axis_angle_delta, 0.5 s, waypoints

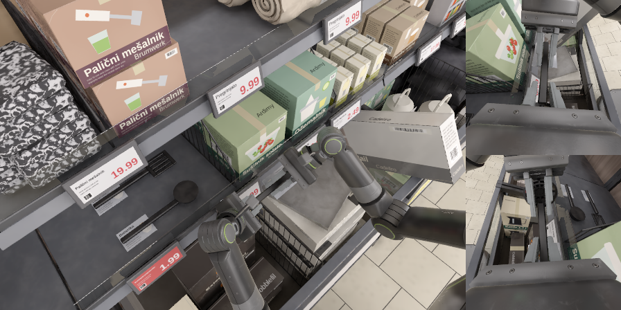R 593 -38 1197, 25 75 -61, 93 -1 38, 17. L 590 37 1207, 25 -75 -61, -92 0 -38, 24. Camera 271 322 2039, 47 -34 -81, -65 -76 -6

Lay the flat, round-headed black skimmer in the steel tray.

right position: 0.0 0.0 0.1; rotation: -0.33 -0.10 0.94 0.1; gripper: 0.0
left position: 0.0 0.0 0.0; rotation: -0.88 -0.47 0.00 0.4; gripper: 9.7
